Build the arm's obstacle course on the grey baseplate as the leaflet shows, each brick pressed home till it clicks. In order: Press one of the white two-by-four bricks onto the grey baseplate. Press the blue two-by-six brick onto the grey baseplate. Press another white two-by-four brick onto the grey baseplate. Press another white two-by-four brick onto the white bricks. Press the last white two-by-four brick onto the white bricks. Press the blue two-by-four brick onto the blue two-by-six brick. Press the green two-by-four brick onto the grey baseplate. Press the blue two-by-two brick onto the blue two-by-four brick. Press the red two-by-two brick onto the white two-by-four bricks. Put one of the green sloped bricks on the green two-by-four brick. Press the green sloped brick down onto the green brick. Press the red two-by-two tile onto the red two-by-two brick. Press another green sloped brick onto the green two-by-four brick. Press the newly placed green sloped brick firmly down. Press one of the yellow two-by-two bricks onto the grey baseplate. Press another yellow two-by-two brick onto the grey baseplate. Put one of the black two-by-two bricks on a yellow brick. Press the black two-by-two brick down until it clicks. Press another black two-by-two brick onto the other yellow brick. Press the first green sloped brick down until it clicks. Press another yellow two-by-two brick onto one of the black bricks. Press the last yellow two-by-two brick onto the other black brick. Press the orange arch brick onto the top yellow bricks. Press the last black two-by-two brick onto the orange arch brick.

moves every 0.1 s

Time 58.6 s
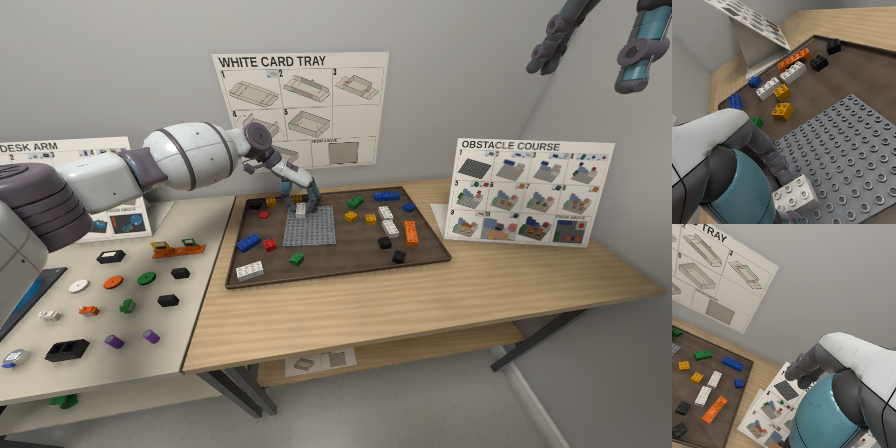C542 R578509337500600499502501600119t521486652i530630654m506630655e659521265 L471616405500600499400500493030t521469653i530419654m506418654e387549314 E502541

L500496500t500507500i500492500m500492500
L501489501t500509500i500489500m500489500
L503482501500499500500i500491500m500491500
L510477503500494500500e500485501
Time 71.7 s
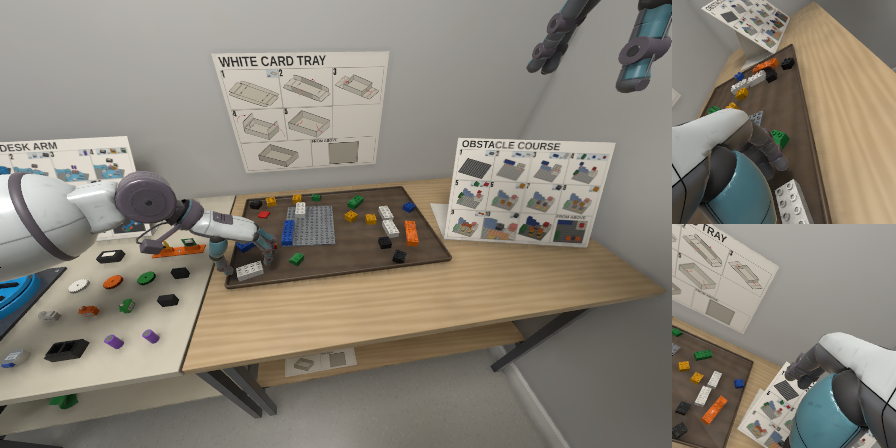C542 R578509337500600499502501600119t521486652i530630654m506630655e659521265 L445612340500600500409500459074t521489653i530395655m506395654e337544256 E502541

L499514501e501499502
L500511500e501498502
L500505500
hold
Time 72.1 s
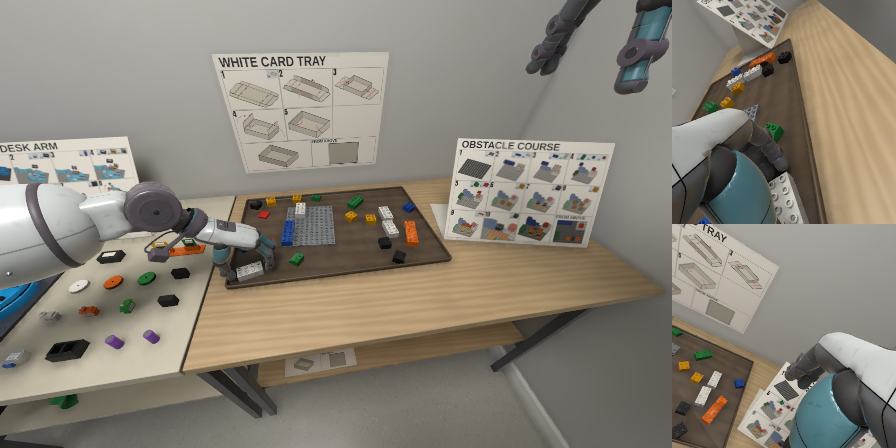C542 R578509337500600499502501600119t521486652i530630654m506630655e659521265 L445618340500600499409500459073t521489653i530396655m506395654e338545257 E502541

hold
hold
Lt500496500i500504500m500503500
Lt500495500i500505500m500505500
Lt500495500i500505500
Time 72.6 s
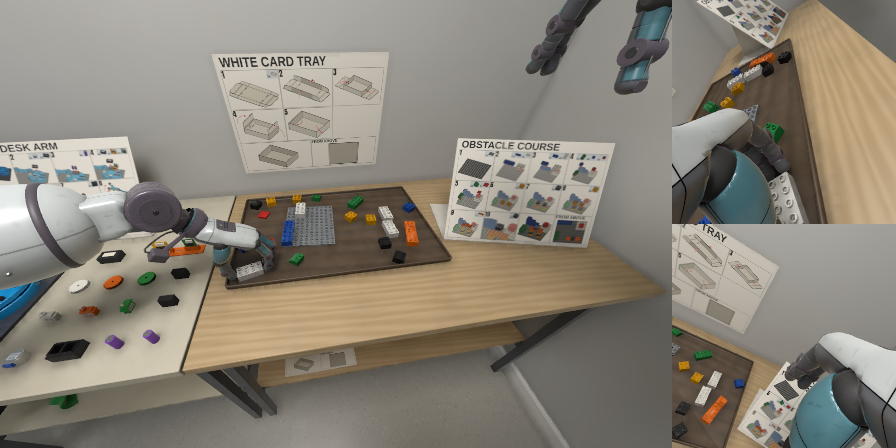C542 R578509337500600499502501600119t521486652i530630654m506630655e659521265 L445618340500600500409500459067t521486653i530399655m506398654e338545257 E502541

Lt500496500i500505500m500505500
Lt500496500i500505500m500505500
Lt500501500i499500500
Lt500495500i500503500m500501500
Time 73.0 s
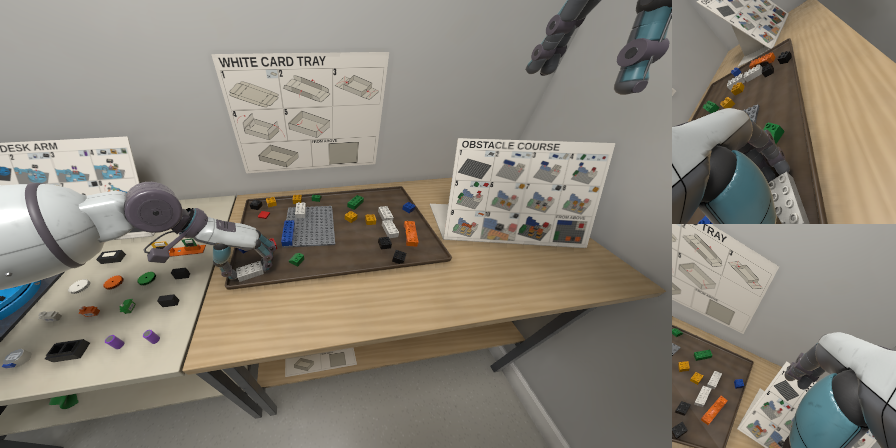C542 R578509337500600499502501600119t521486652i530630654m506630655e659521265 L445618340500600500409500459062t521485653i530402655m506403654e338545257 E502541

Lt501484498i500509499m500503499
Lt502474496i500516498m500506499
Lt502473495i499517497m500508498
L500495501t502472495i499520497m500511498
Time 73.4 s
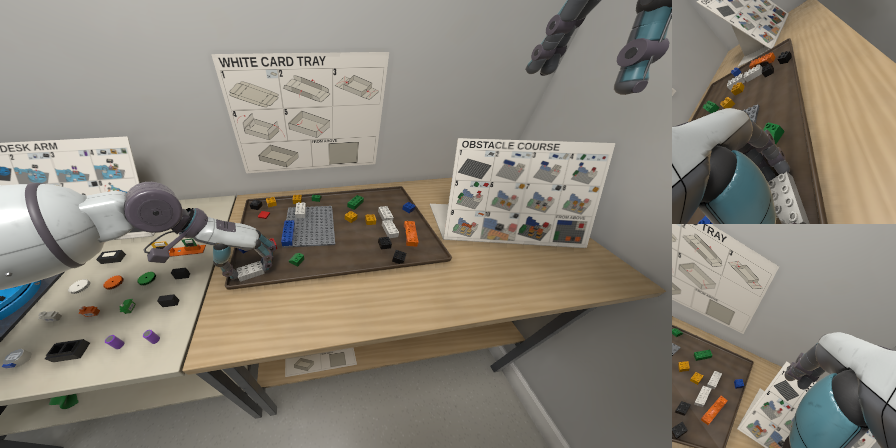C542 R578509337500600499502501600119t521486652i530630654m506630655e659521265 L445617340500600500409500459058t521481653i530403655m506402654e338545257 E502541

L500486501
L502477507500496500500
L505473517500490500500
L507477528500485500500
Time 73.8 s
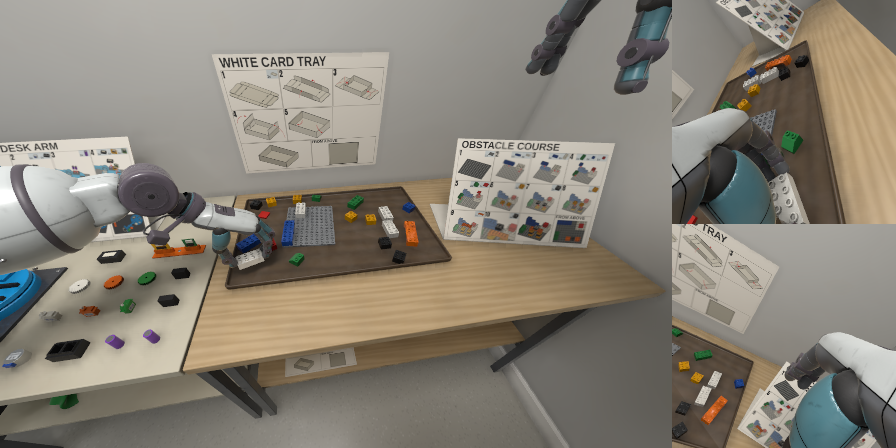C542 R578509337500600499502501600119t521486652i530630654m506630655e659521265 L446608346500600500413500450058t521482653i529404655m506403654e338543259 E502541

L509486535500481500500
L511494539500479500500
L511498540501478500500e515499528
L510499540501478501500e516498529
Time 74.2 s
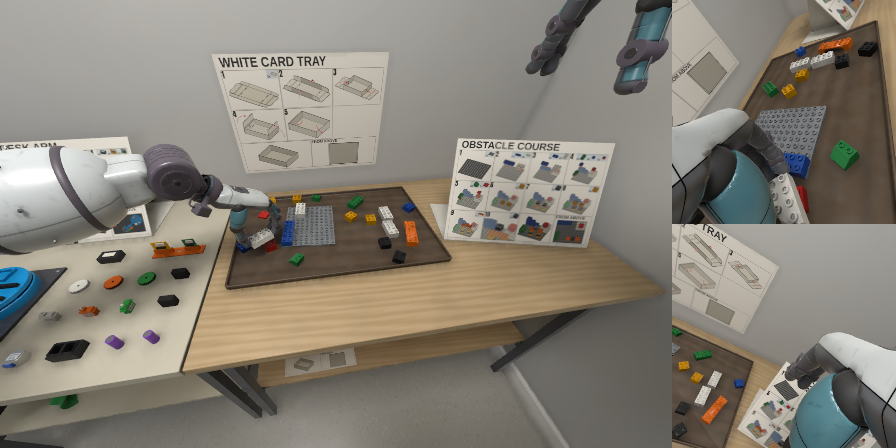C542 R578509337500600499502501600119t521486652i530630654m506630655e659521264 L450605362500600499433500426058t521482653i529404655m506403654e343543269 E502541

L510500540501478501500e518499530
L511500540501478500500e519501530
L511500540502478500500
L510501540501478501500
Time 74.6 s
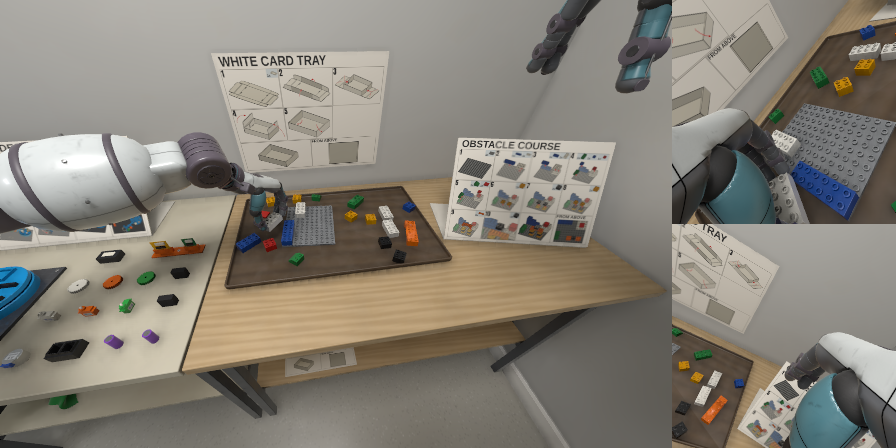C542 R578509337500600499502501600119t521486652i530630654m506630655e659521265 L455605379501600499460499408058t521482653i529404655m506403654e352542282 E502541

L510500540501478501500
L511501540501478501500e528502532
L511503539501478501500e532501533
L510506537501479501500e531504530
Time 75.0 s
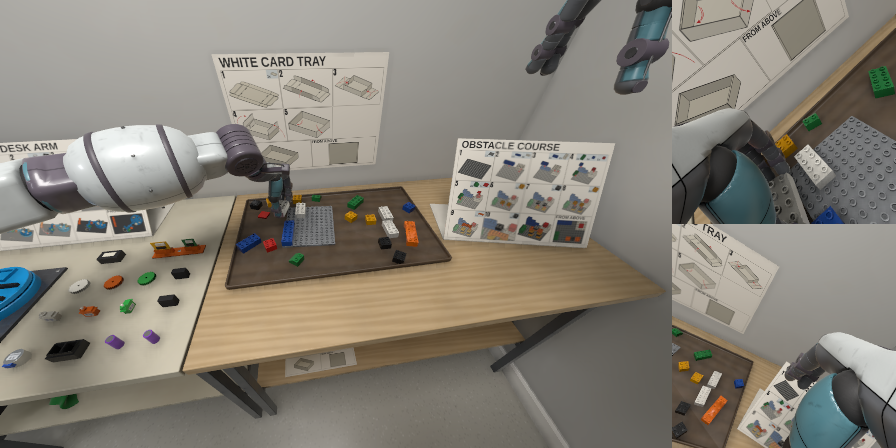C542 R578509337500600499502501600119t521486652i530630654m506630655e659521265 L459606396501600499491499400058t521482653i529404655m506403654e363544296 E502541

L509511532501482501500e529506526
L506515523501487501500e521507518
L503517512502493501500e511506509
L500515504e503507502
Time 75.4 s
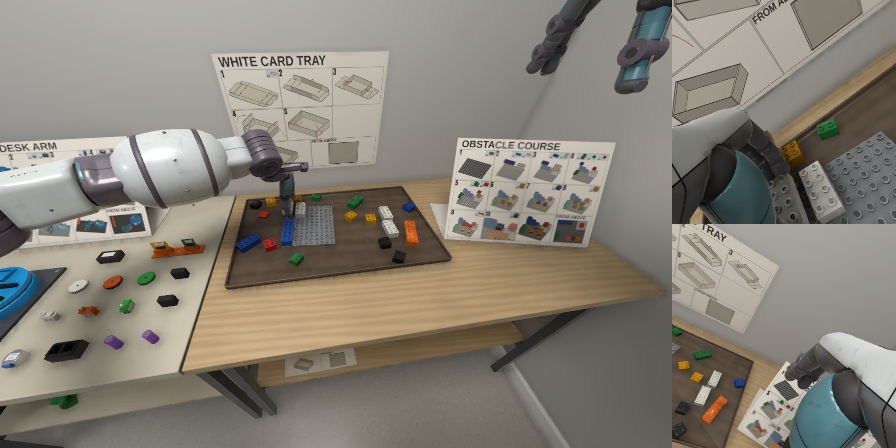C542 R578509337500600499502501600119t521486652i530630654m506630655e659521264 L461612404500600500508500400058t521482653i529404655m506403654e372546304 E502541

R499499499 L500507500
hold
hold
hold
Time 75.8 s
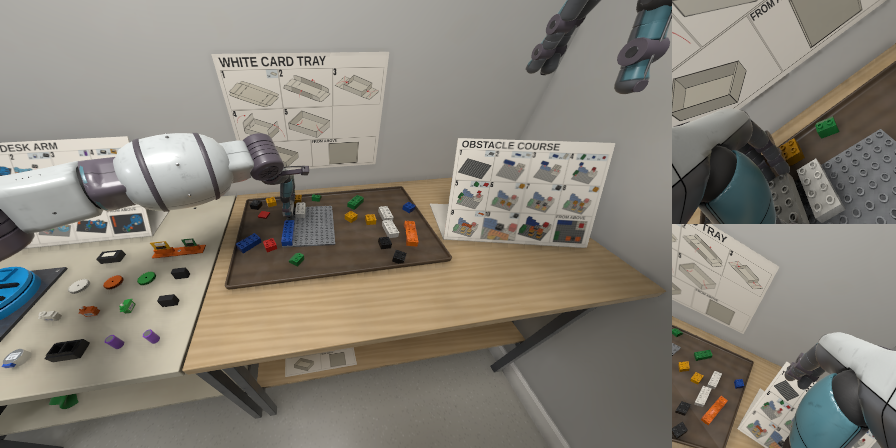C542 R578509337500600499502501600119t521486652i530630654m506630655e659521265 L461612404500600500507500400058t521482653i529404655m506403654e373547304 E502541

L504503502
L507506502500501500500
L506507502t501472495
L503506501
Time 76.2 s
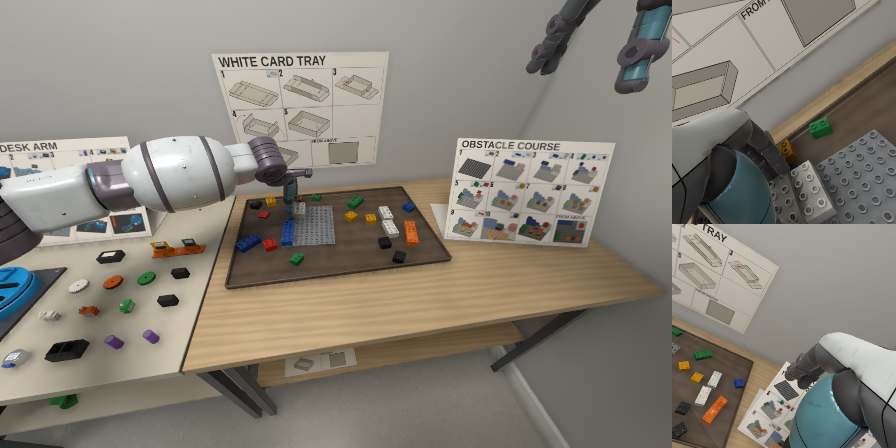C542 R578509337500600499502501600119t521486652i530630654m506630655e659521265 L463615405500600500506500400058t521482653i529404655m506403654e374548305 E502541

L502503501
L501502501
L500502501
L498502501
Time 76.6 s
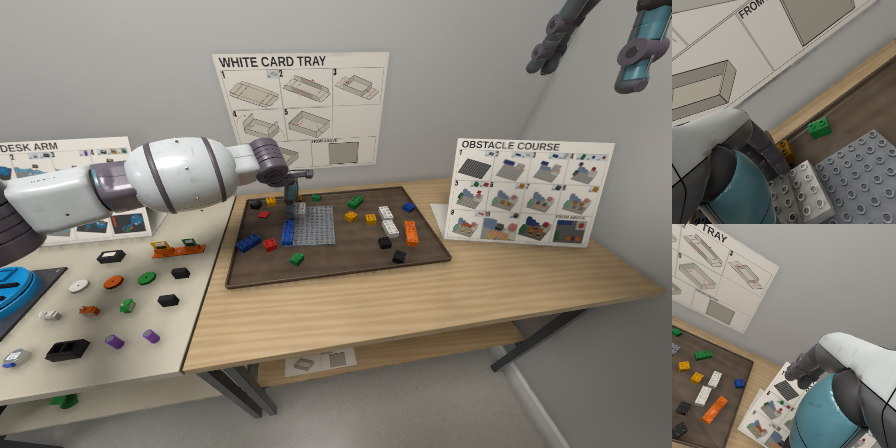C542 R578509337500600499502501600119t521486652i530630654m506630655e659521265 L463615405500600500506500400058t521482653i529404655m506403654e375549306 E502541

L498502500
L498502499
L499502498
L500502497
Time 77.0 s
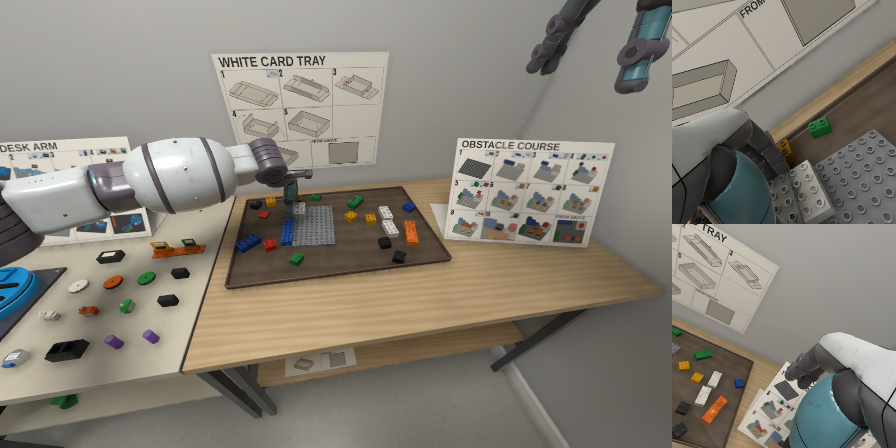C542 R578509337500600499502501600119t521486652i530630654m506630655e659521265 L463615405500600501506501400057t521481653i529404655m506403654e374549305 E502541

L501502498
L502503500
L501508501
L499513501
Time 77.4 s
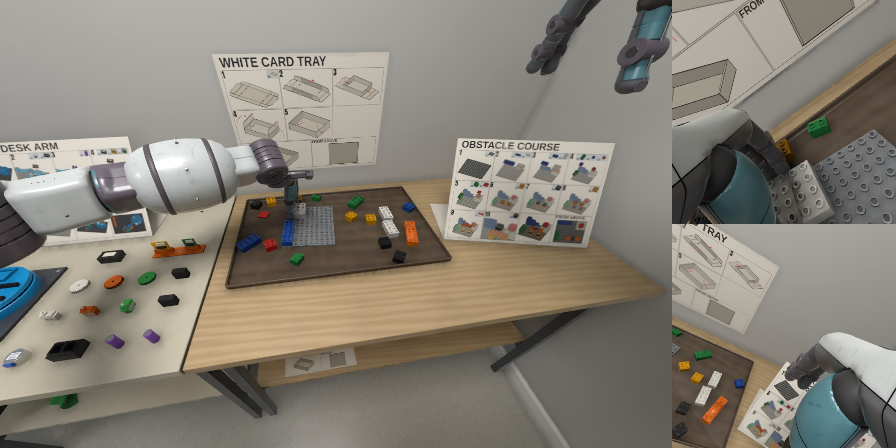C542 R578509337500600499502501600119t521486652i530630654m506630655e659521265 L464616405500600501507501400057t521482653i529404655m506404654e375549306 E502541

L499516501
L499519501
L499518501
L499516500e500501500
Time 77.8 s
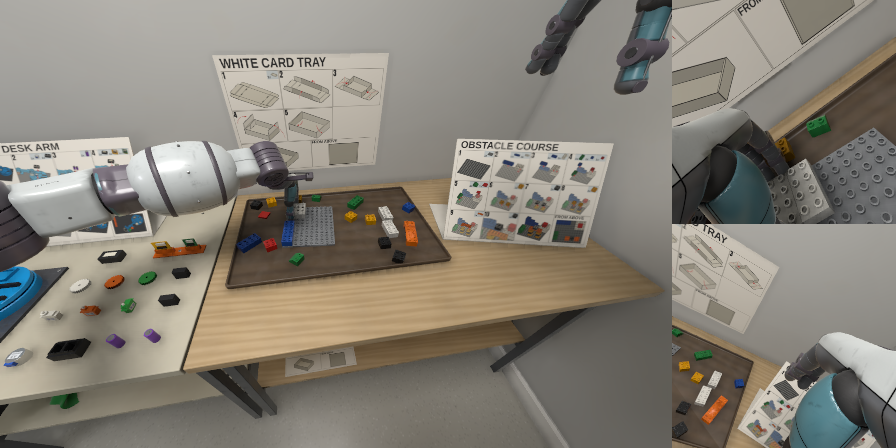C542 R578509337500600499502501600119t521486652i530630654m506630655e659521266 L463617406500600501507501400057t520482653i529405655m506404654e375551306 E502541

L499510500
L499503500
L500502500
hold
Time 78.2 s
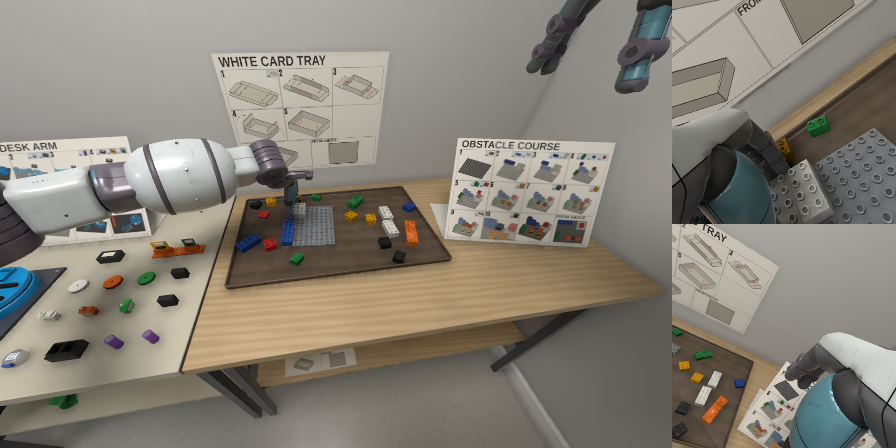C542 R578509337500600499502501600119t521486652i530630654m506630655e659521265 L463616405500600501507501400058t520482653i529405655m506404654e374549305 E502541

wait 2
L500502500t502478497i500514498m500507499
L500500500t501493500i500505500m500502500
Lt500501500i500499500m500499500
hold
Li500499500m500499500
Lt500501500m500499500
L500499500t500502500i500497500m500497500
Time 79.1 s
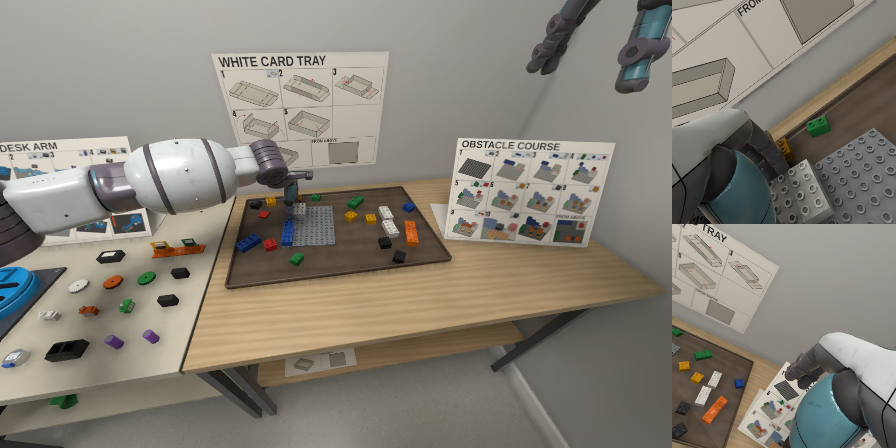C542 R578509337500600499502501600119t521486652i530630654m506630655e659521265 L463616405500600501506501400062t521485653i529402655m505402654e374549305 E502541

L500497500t500506500i500493500m500493500
L500492500i500492500
L499487500t501503500i500495500
L500485500i500499500
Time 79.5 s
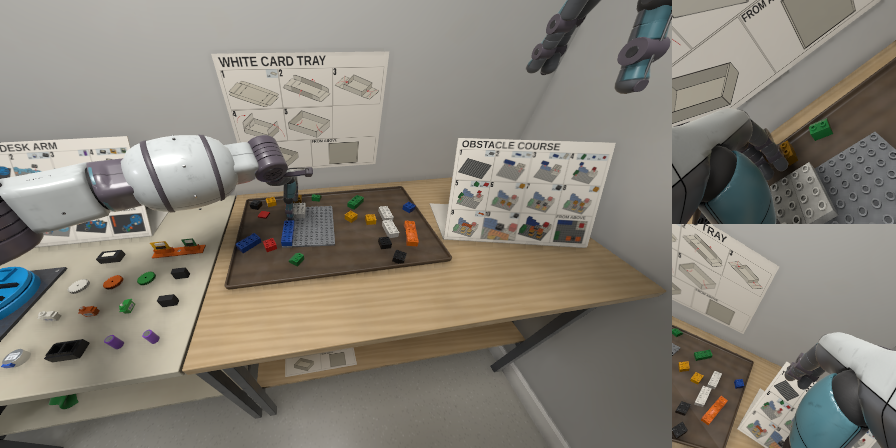C542 R578509337500600499502501600119t521486652i530630654m506630655e659521265 L463613405500600500507500400075t521490653i529394655m505395654e374548305 E502541

L500486500
L500492500
hold
hold
L500500500
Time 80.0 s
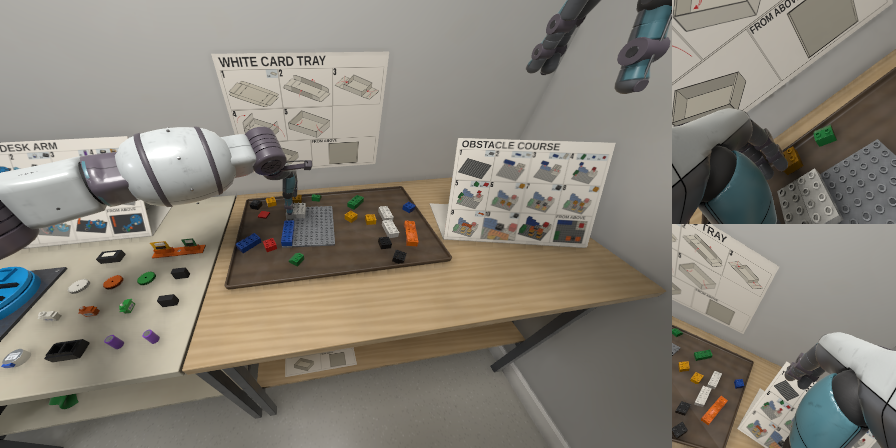C542 R578509337500600499502501600119t521486652i530630654m506630655e659521265 L463609405500600500506500400075t521490653i529395655m505395654e374546305 E502541

hold
L501495500t500496500i500502500m500503500
L502488500500499500500t500492500i500506500m500507500e502492502
L509482498500495500500t500490500i500509500m500510500e507489506
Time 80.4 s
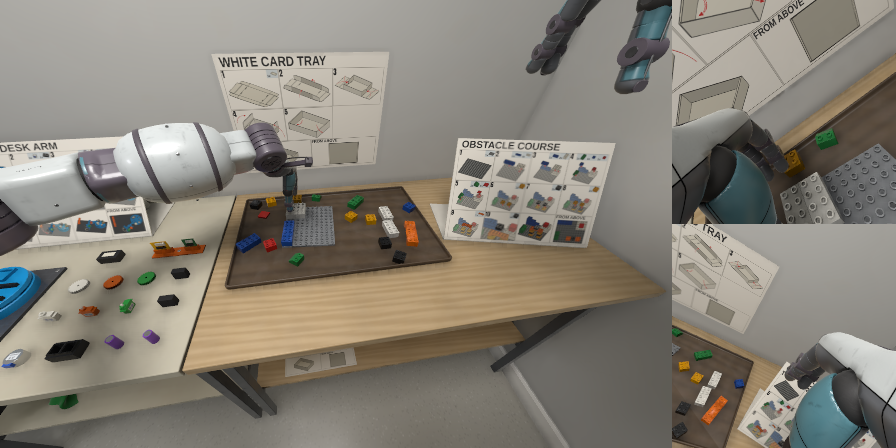C542 R578509337500600499502501600119t521486652i530630654m506630655e659521265 L464606405500600500508500400065t521485653i529399655m505400654e374545305 E502541

L519481495500489500500t500496500i501504500m500505500e515489512
L529486492500483500500t500497500i501504500m500504500
L535493491500480501500t500497500i500504500
L537497491500478501500
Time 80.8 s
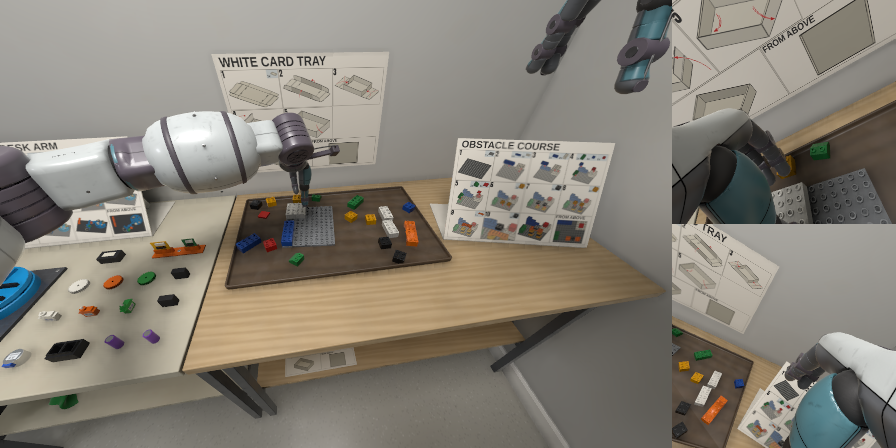C542 R578509337500600499502501600119t521486652i530630654m506630655e659521265 L476601402500600501533501405054t521480653i530405655m505405654e384543312 E502541

L537499491500478501500t500501500e544499525
L537500491499478501500t500499500i500502500e547498524
L538500490499478501500i500500499
L538500490500478501500
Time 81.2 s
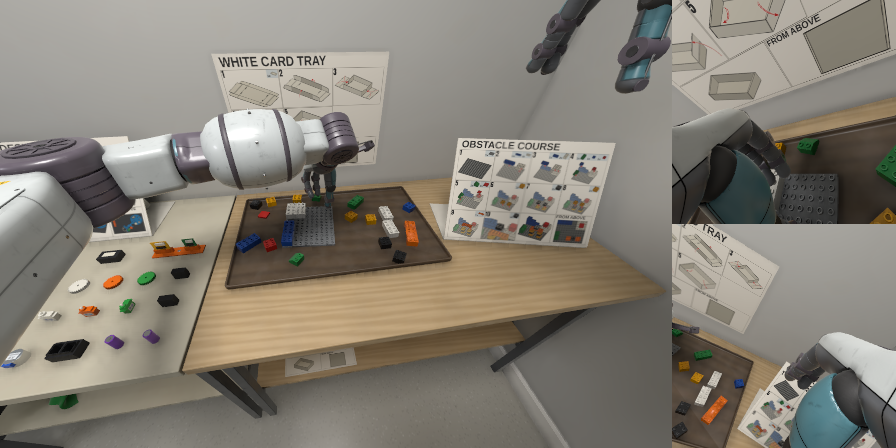C542 R578509337500600499502501600119t521486652i530630654m506630655e659521265 L492601397501600500561500421052t521479653i530407654m505405654e402543322 E502541

L538500490500478501500i500499500e552502518
L538500491500477501500e554490516
L538500491499477501500e555480514
L538499490499478501500e555476511
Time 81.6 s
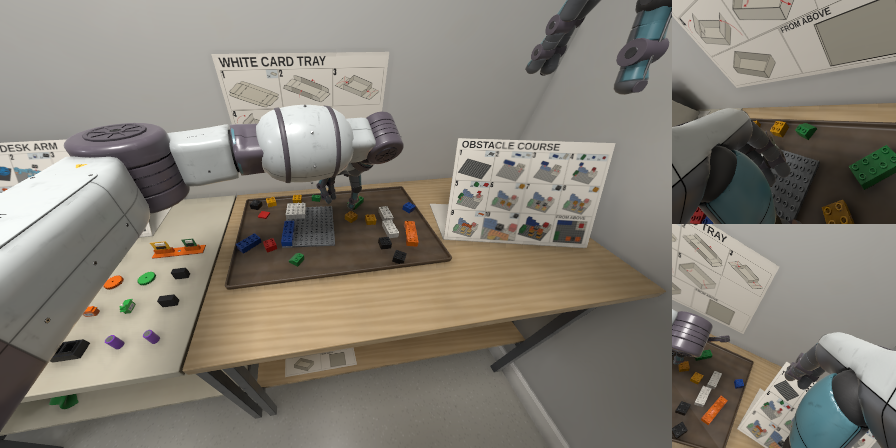C542 R578509337500600499502501600119t521486652i530630654m506630655e659520265 L507601394500600500584500446052t521478653i530406655m505405654e424540329 E502541

L538500490500478501500e556477508
L537499491500478500500e555478505
L537500490500478500500e555481502
L537499491500478500500e555483499
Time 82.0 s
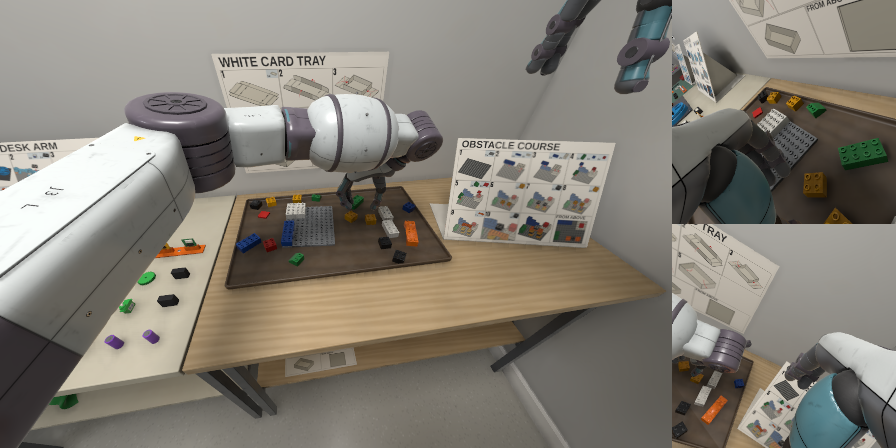C542 R578509337500600499502501600119t521486652i530630654m506630655e659521265 L523601389500600500597500476052t521478653i530406655m505405654e447531331 E502541

L537499491500479500500e556486497
L536501491499479500500e553497495
L536505490499479500500e551506493
L532511492500481500500e546509492
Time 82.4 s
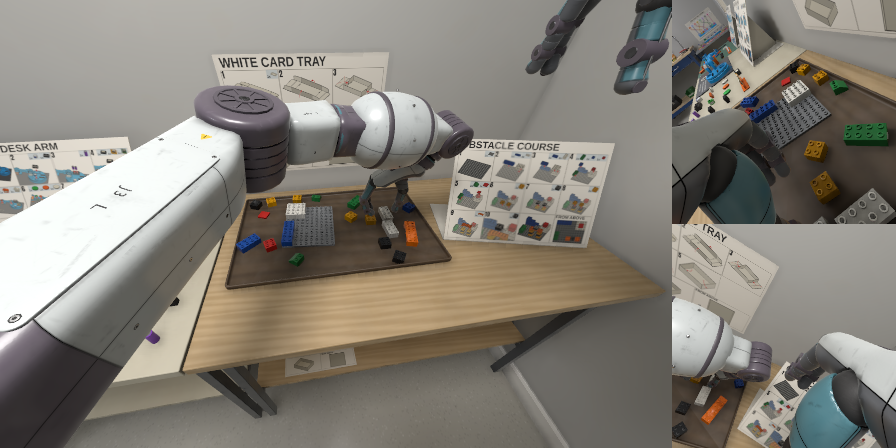C542 R578509337500600499502501600119t521486652i530630654m506630655e659521265 L537602386500600500600500504052t521478653i530406655m505405654e469529330 E502541

L526519493500485500500e537512492
L517522496500490500500e525517494
L508521498500495500500
L502515500
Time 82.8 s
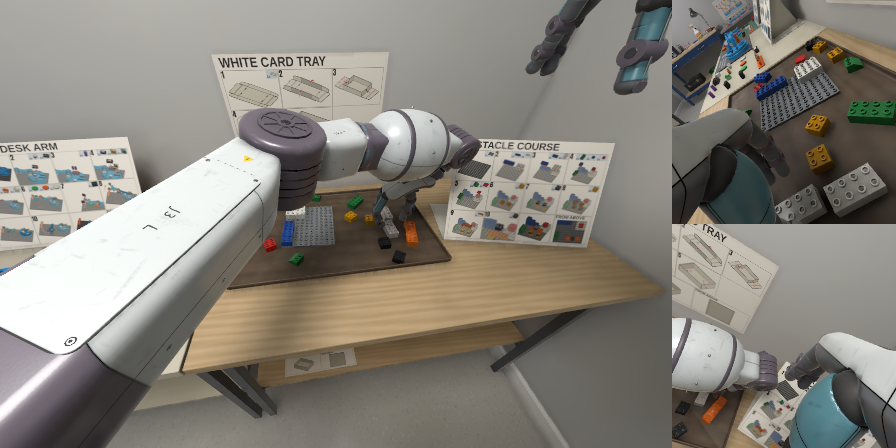C542 R578509337500600499502501600119t521486652i530630654m506630655e659521265 L545611384500600500598500521052t521478653i530406655m505405654e481536327 E502541

L500507500
hold
hold
hold
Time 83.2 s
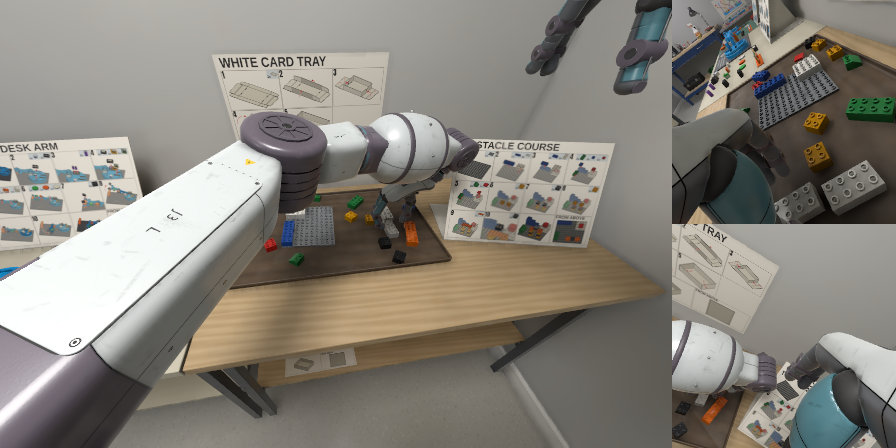C542 R578509337500600499502501600119t521486652i530630654m506630655e659521265 L545612384500600500598500520052t521478653i530406655m505405654e482537327 E502541

L500506500t500497500i500504500m500503500
L500512501t500495500i500505500m500505500e501512500
L500514501500499500500i500505500e500514499
L500511500t500496500i500505500m500505500e500513500
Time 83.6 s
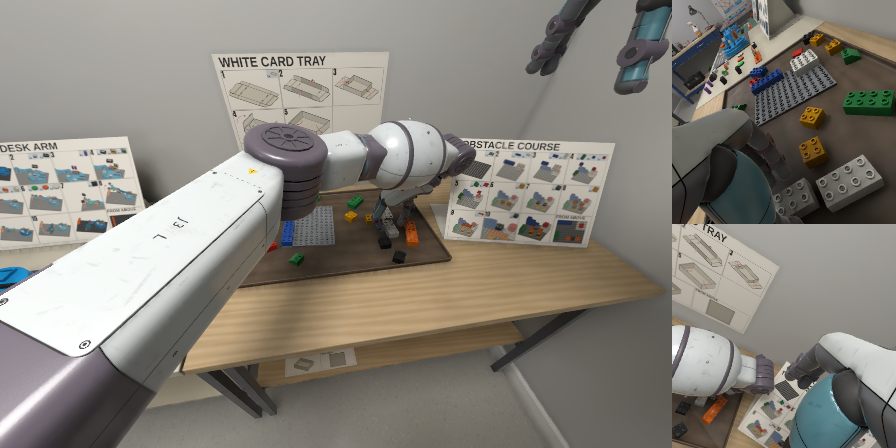C542 R578509337500600499502501600119t521486652i530630654m506630655e659521265 L545616384500600500598500521044t522474653i530411655m505410654e482540327 E502541

L500507499t500496500i500505500m500505500
Lt500496500i500505500m500505500
L500500500t500496500i500505500m500505500
Lt500496500i500505500m500505500
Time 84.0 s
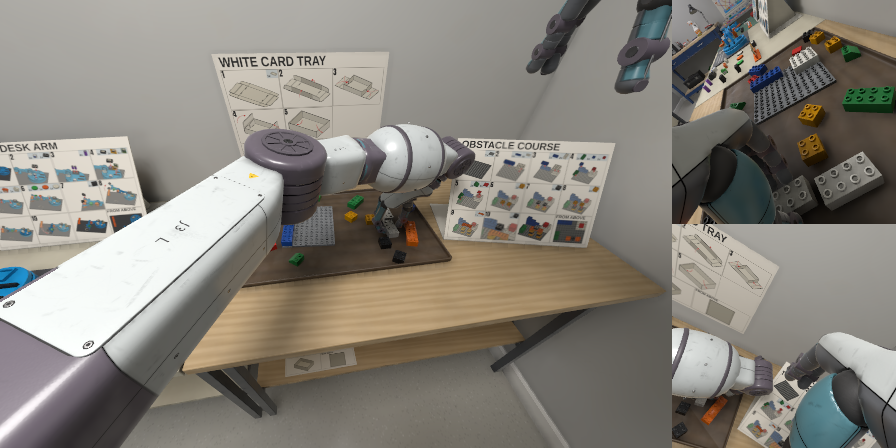C542 R578509337500600499502501600119t521486652i530630654m506630655e659521265 L545617384500600500598500521032t522469653i530418655m505417654e482542327 E502541

Lt500496500i500505500m500505500
Lt500499500i500506500m500505500
Lt500495499i500504499m500501499
L500499500t501484496i500509497m501503498
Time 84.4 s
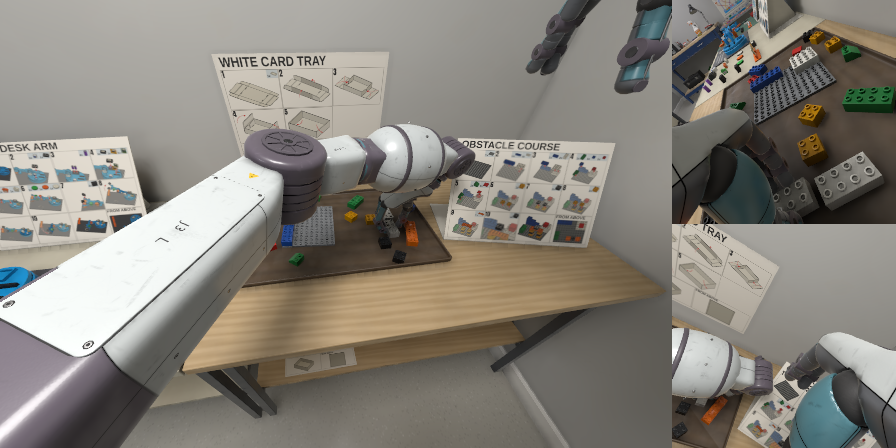C542 R578509337500600499502501600119t521486652i530630654m506630655e659521265 L545617384500600500598500521028t522469653i530421655m505420654e482542327 E502541

L500491500t502474492i500514495m501506497
L499481501500501500500t503472491i500516494m501508497e498483501
L493469503500505500500i500517494m500509497e490471503
L486462504500509500500t502474492e481466505
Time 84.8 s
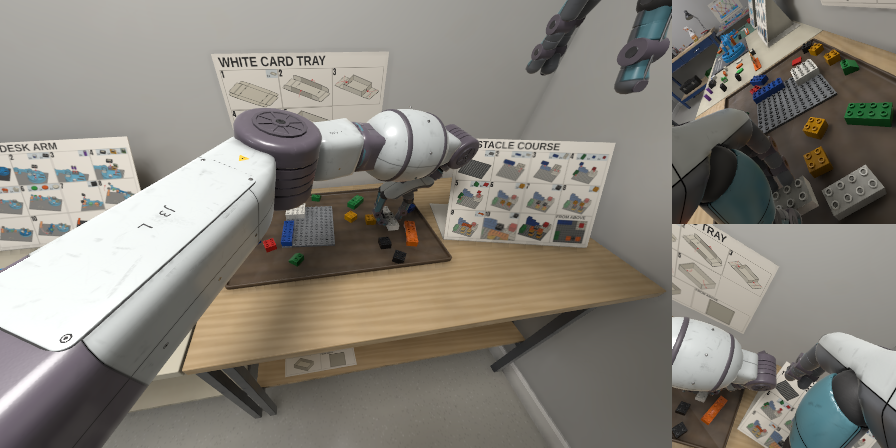C542 R578509337500600499502501600119t521486652i530630654m506630655e659521265 L543608385500600500599500516026t522466653i530421654m506420654e480536327 E502541

L476467507500514500500e467473507
L469478510500519500500e457479507
L464490512499522500500e455475505
L464496512499522500500e457471502
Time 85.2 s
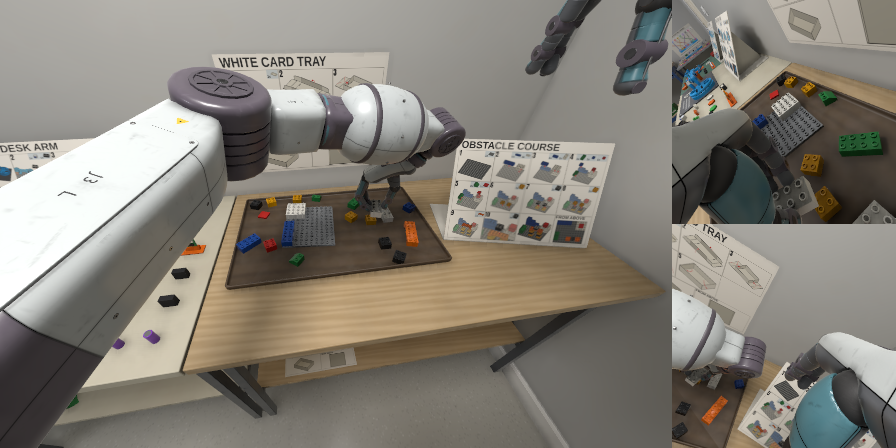C542 R578509337500600499502501600119t521486652i530630654m506630655e660521264 L530600389500600500599500488026t522466653i531421654m506420654e464525330 E502541

L464499511500522500500e455477501
L464500510500522500500e453485500
L463499511500522500500e452487498
L463499512500522499500e451488496
